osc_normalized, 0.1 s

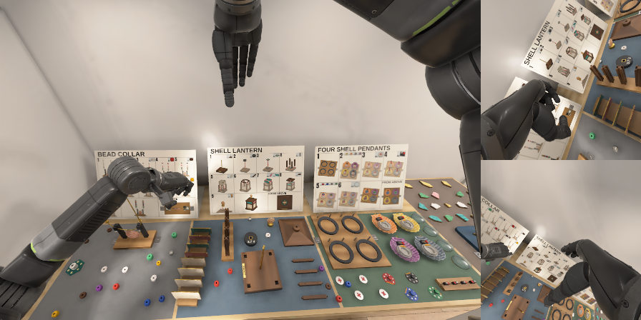R 437 0 579, 0 0 -100, 100 0 0, 96, tips 15 -12 123, 21 106 124, 4 106 125, -13 107 122, -28 104 102. L 492 181 203, 7 8 -99, -79 61 0, 18, tips 17 -23 106, 17 -68 108, 6 -43 75, -10 -41 66, -21 -39 59. Base. Head -3 36. Camera 84 -3 675, 80 -4 -60, -5 -100 0

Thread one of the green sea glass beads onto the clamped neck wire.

[0.000, 0.000, 0.000, 0.000, 0.000, 0.000, -1.00, 0.000, 0.000, 0.000, 0.000, 0.000, 0.000, 0.000, 0.000, 0.000, 0.000, 0.000, 0.000, 0.000, 0.000, 0.000, -0.063, 0.068, -0.093, 0.007, -0.013, -0.012, 0.73, 0.006, -0.021, -0.006, 0.006, 0.019, -0.013, 0.000, 0.000, -0.012, 0.002, 0.002, -0.016, 0.001, -0.004, -0.013, 0.000, 0.000, 0.000, 0.000, 0.000]
